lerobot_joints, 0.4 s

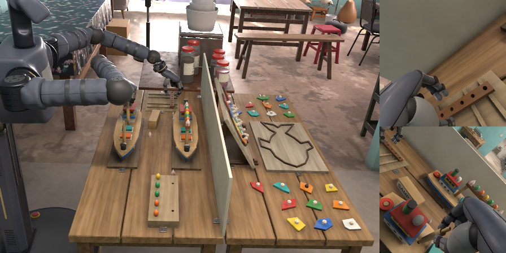R joints 94 8 -92 118 55 -93 99, 417 83 168, 2 1 -100, 98 18 3, 1, tips 16 36 124, 16 58 125, 7 45 63, -10 42 56, -22 42 51. L joints 89 61 -108 72 89 -35 10, 643 447 51, 0 0 -100, -100 8 0, 38, tips 15 -20 124, 23 -73 126, 6 -73 126, -10 -40 66, -21 -39 59. Torso joints 653. Camera 467 -1463 914, 13 87 -48, 99 -11 6
{"right_j1.pos": 93.9, "right_j2.pos": 8.0, "right_j3.pos": -91.8, "right_j4.pos": 118.0, "right_j5.pos": 54.9, "right_j6.pos": -93.4, "right_j7.pos": 99.4, "right_grip.pos": 1, "right_thumb_x.pos": 15.5, "right_thumb_y.pos": 35.7, "right_thumb_z.pos": 123.6, "right_index_x.pos": 15.8, "right_index_y.pos": 58.4, "right_index_z.pos": 124.8, "right_middle_x.pos": 6.8, "right_middle_y.pos": 45.0, "right_middle_z.pos": 62.5, "right_ring_x.pos": -10.4, "right_ring_y.pos": 42.1, "right_ring_z.pos": 56.0, "right_little_x.pos": -22.0, "right_little_y.pos": 42.0, "right_little_z.pos": 50.9, "left_j1.pos": 88.9, "left_j2.pos": 60.9, "left_j3.pos": -108.3, "left_j4.pos": 72.3, "left_j5.pos": 89.1, "left_j6.pos": -35.0, "left_j7.pos": 10.3, "left_grip.pos": 40, "left_thumb_x.pos": 15.0, "left_thumb_y.pos": -20.3, "left_thumb_z.pos": 124.1, "left_index_x.pos": 23.5, "left_index_y.pos": -73.3, "left_index_z.pos": 125.9, "left_middle_x.pos": 6.2, "left_middle_y.pos": -73.3, "left_middle_z.pos": 125.5, "left_ring_x.pos": -9.8, "left_ring_y.pos": -40.3, "left_ring_z.pos": 65.9, "left_little_x.pos": -21.1, "left_little_y.pos": -38.9, "left_little_z.pos": 59.3, "t1.pos": 653.0}

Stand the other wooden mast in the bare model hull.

{"right_j1.pos": 92.8, "right_j2.pos": 8.0, "right_j3.pos": -93.0, "right_j4.pos": 118.1, "right_j5.pos": 53.3, "right_j6.pos": -93.0, "right_j7.pos": 99.9, "right_grip.pos": 0, "right_thumb_x.pos": 18.0, "right_thumb_y.pos": 53.5, "right_thumb_z.pos": 116.7, "right_index_x.pos": 18.6, "right_index_y.pos": 40.5, "right_index_z.pos": 117.4, "right_middle_x.pos": 6.8, "right_middle_y.pos": 45.1, "right_middle_z.pos": 63.1, "right_ring_x.pos": -10.5, "right_ring_y.pos": 42.3, "right_ring_z.pos": 55.7, "right_little_x.pos": -21.6, "right_little_y.pos": 42.1, "right_little_z.pos": 51.0, "left_j1.pos": 88.9, "left_j2.pos": 60.9, "left_j3.pos": -108.3, "left_j4.pos": 72.3, "left_j5.pos": 89.0, "left_j6.pos": -35.0, "left_j7.pos": 10.3, "left_grip.pos": 40, "left_thumb_x.pos": 15.1, "left_thumb_y.pos": -20.0, "left_thumb_z.pos": 124.1, "left_index_x.pos": 23.6, "left_index_y.pos": -73.4, "left_index_z.pos": 126.1, "left_middle_x.pos": 6.2, "left_middle_y.pos": -73.5, "left_middle_z.pos": 125.8, "left_ring_x.pos": -9.8, "left_ring_y.pos": -40.2, "left_ring_z.pos": 66.3, "left_little_x.pos": -20.8, "left_little_y.pos": -38.9, "left_little_z.pos": 59.3, "t1.pos": 653.0}
